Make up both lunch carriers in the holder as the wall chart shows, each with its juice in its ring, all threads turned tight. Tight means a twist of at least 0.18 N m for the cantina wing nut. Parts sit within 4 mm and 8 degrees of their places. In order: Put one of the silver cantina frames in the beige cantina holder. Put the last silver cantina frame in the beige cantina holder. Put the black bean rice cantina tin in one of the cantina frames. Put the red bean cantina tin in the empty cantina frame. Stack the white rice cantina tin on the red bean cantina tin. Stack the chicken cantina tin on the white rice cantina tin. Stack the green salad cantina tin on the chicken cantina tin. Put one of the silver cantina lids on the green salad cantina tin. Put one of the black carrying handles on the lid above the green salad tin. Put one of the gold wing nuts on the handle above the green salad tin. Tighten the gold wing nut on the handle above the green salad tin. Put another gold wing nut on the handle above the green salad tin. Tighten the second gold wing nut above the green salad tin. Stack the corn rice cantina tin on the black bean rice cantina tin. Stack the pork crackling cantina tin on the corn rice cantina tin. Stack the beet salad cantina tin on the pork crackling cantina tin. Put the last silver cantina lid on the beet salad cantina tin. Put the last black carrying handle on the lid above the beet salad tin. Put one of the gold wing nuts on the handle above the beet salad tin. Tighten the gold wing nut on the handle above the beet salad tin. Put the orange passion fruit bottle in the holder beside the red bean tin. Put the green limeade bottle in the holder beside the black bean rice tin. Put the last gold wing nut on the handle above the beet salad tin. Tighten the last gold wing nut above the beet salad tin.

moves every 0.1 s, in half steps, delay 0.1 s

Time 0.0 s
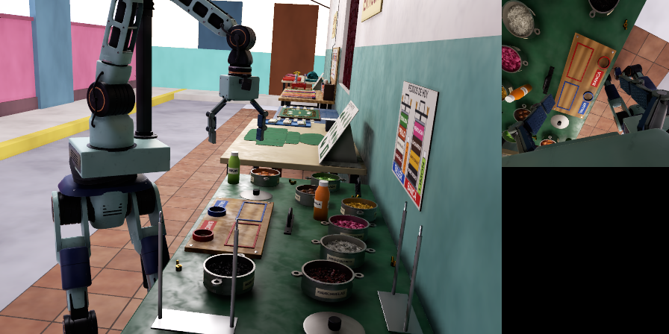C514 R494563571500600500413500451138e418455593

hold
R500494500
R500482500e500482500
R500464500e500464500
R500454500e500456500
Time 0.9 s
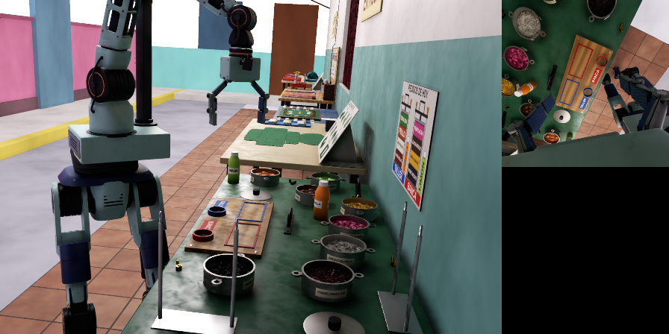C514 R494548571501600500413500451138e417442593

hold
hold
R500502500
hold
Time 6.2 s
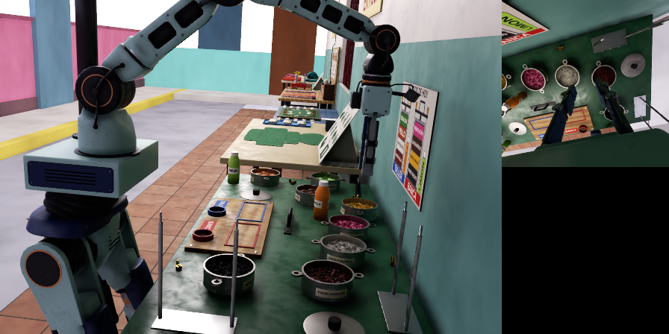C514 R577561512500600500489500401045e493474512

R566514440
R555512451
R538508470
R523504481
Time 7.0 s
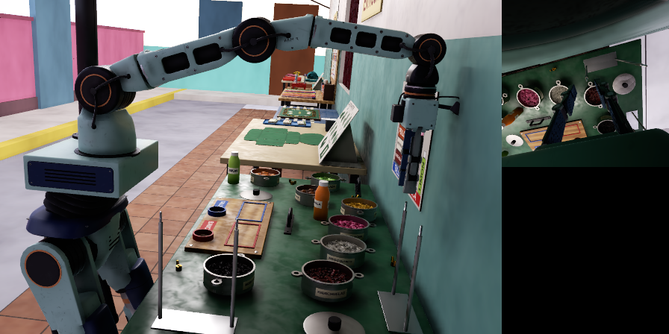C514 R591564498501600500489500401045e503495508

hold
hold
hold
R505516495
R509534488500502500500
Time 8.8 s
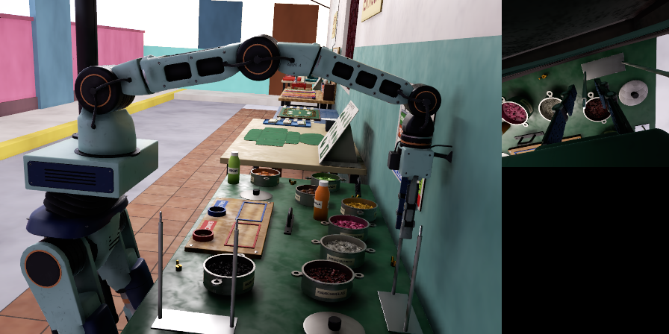C514 R593590496501600500487500401045e506504506

R500500500500500500460
R500498500500500500466
hold
hold
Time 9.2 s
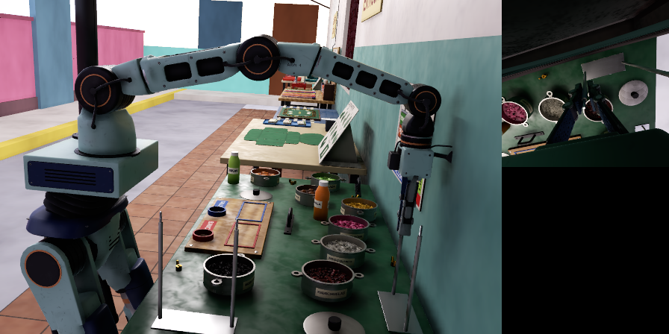C514 R593590496501600500487500401008e506504506

hold
hold
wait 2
R500474500
R500448502500500502500
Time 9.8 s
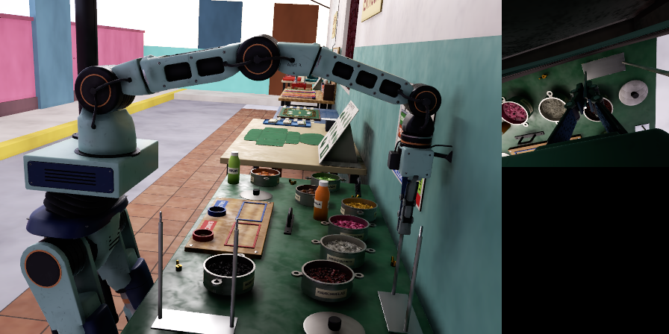C514 R593590496501600500487500401008e506503506

R490432516
R479438538500500502500
R464452565
R451470585500498502500
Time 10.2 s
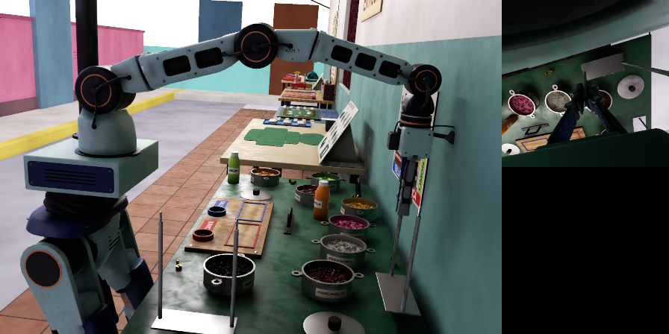C514 R590577502501600501487501401008e502490510

R445482594
R443488593499500504500
R442494595
R444496596501500504500
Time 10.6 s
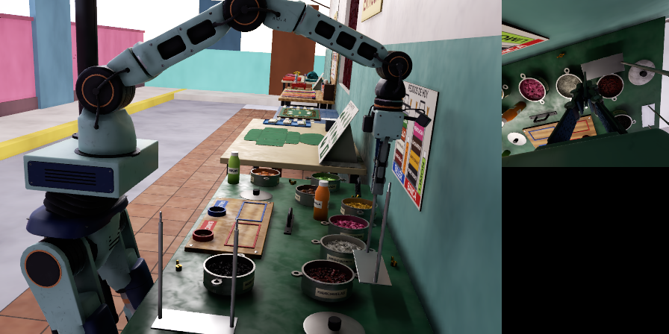C514 R578574522500600501487501401008e494475519

R444496596
R444496596
R444496598499500504500
R444496596
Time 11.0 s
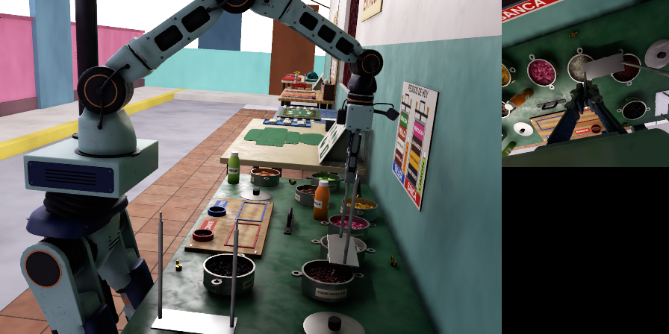C514 R566573543498600502487501401008e488468528

R444498596
R445498594501498502500
R445498594
R444496596
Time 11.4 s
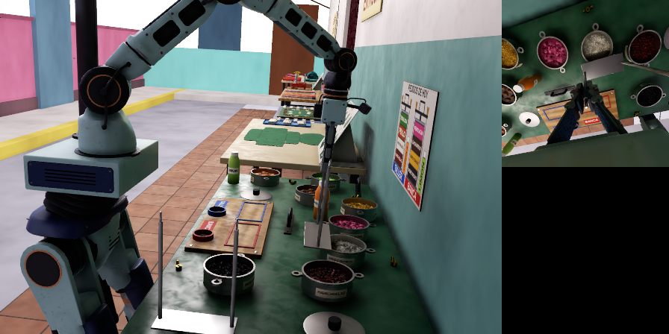C514 R554573564497600502488502401008e482464536

R444496596499500504500
R444496596
R444498596
R444496596
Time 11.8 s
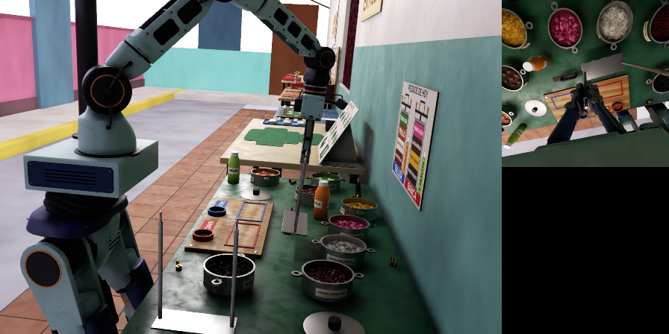C514 R542573585495600502488501401008e478462546

R445496594
R444498596500498502500e487506538
R445502594
R444506596
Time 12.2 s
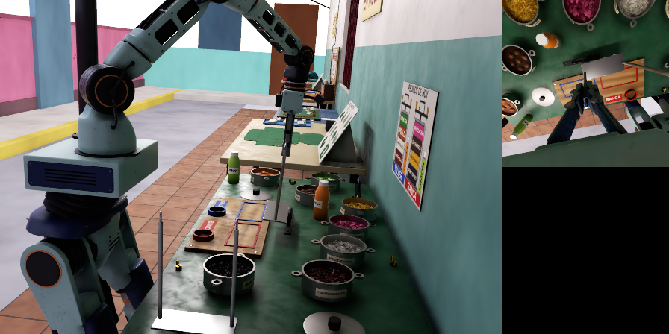C514 R530573606494600502488501401008e474464555

R445516594
R448522590
R454524580
R461522567
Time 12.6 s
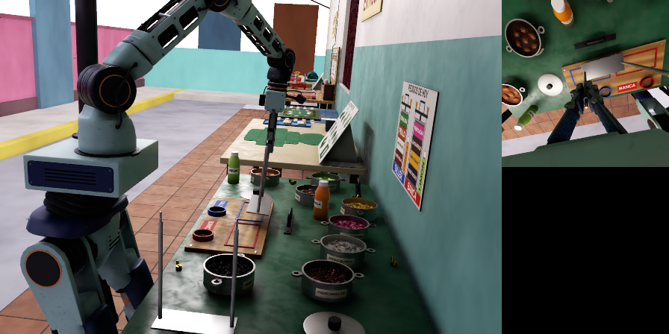C514 R517577628494600502488501401008e472469566

R473516545
R484510525
R493504511
hold
